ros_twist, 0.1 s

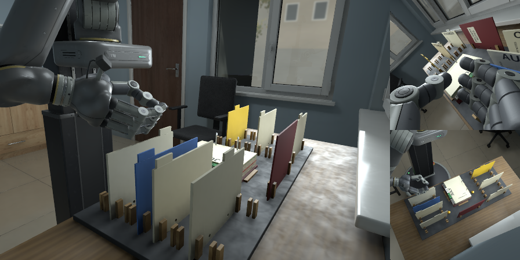R 423 -138 227, 44 86 -26, 62 -49 -61, 10, tips 0 -18 175, 30 16 178, 0 16 178, -30 16 178. Base. Camera 827 -574 342, -52 81 -27, 84 55 4

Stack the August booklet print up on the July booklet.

twist: {linear: {x: 0.154, y: -0.175, z: 0.036}, angular: {x: -0.54, y: -0.51, z: 0.65}}
gripper: {position: 0.010}
thumb: {thumb_x: 0.000, thumb_y: 0.000, thumb_z: 0.000}
index: {index_x: 0.000, index_y: 0.000, index_z: 0.000}
middle: {middle_x: 0.000, middle_y: 0.000, middle_z: 0.000}
ring: {ring_x: 0.000, ring_y: 0.000, ring_z: 0.000}
cmd_vel: {linear: {x: 0.000, y: 0.000}, angular: {z: 0.00}}
